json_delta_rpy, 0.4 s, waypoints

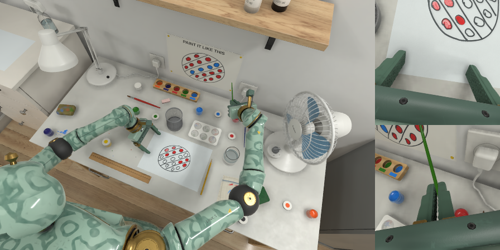R 759 -423 892, 72 34 -60, 43 -90 1, 5. L 536 -87 766, -11 -54 -84, -98 20 0, 96. Base. Camera 192 -323 1700, 45 9 -89, 22 -98 1

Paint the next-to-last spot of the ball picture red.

{"right": {"position": {"x": -94.9, "y": 90.2, "z": -8.7}, "rotation": {"roll": -2.6, "pitch": 5.4, "yaw": 32.5}, "grip": 0.00}, "left": {"position": {"x": 0.4, "y": 0.7, "z": -5.5}, "rotation": {"roll": 0.6, "pitch": 0.1, "yaw": 0.1}}, "base": {"forward": -0.1, "left": -0.1, "turn_left": 0.0}}
